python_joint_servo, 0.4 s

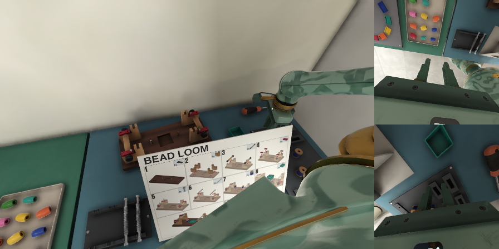R joints 60 95 -88 108 102 -70 -20, 289 -518 101, 0 0 -100, 81 -59 0, 24. L joints 102 71 -87 126 145 -124 78, 342 311 310, -7 0 -100, -35 -94 2, 32. Torso joints 423. Base. Head -31 50. Camera 106 -39 609, 55 -32 -77, -51 -86 0
right.servo_j([1.048, 1.664, -1.531, 1.893, 1.776, -1.220, -0.342])
right.gripper.move(0.024)
left.servo_j([1.778, 1.243, -1.519, 2.191, 2.529, -2.162, 1.364])
left.gripper.move(0.032)
torso.move(0.423)
base.move(0.000, 0.000, 0.000)
head.move(-0.535, 0.881)

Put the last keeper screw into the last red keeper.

right.servo_j([1.013, 1.963, -1.787, 2.056, 1.622, -0.889, -0.323])
left.servo_j([1.779, 1.242, -1.519, 2.191, 2.530, -2.164, 1.364])
head.move(-0.537, 0.879)
